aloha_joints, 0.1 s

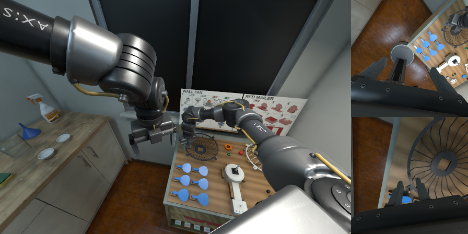R joints 78 30 -106 72 -66 -3 134, 573 -296 950, 0 0 -100, -1 -100 0, 32. L joints 139 -10 -113 106 -44 38 -148, 381 -62 1302, 0 0 -100, 0 -100 0, 110. Torso joints 928. Base. Head -22 39. Camera 129 -33 1636, 72 -29 -63, -37 -93 0
[2.431, -0.170, -1.972, 1.856, -0.770, 0.658, -2.585, 1.00, 1.359, 0.523, -1.852, 1.256, -1.149, -0.059, 2.331, 0.29, 0.928, 0.000, 0.000, 0.000, -0.381, 0.680]

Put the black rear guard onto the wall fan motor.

[2.430, -0.170, -1.972, 1.857, -0.770, 0.657, -2.585, 1.00, 1.355, 0.520, -1.859, 1.249, -1.139, -0.058, 2.330, 0.29, 0.929, 0.000, 0.000, 0.000, -0.381, 0.680]
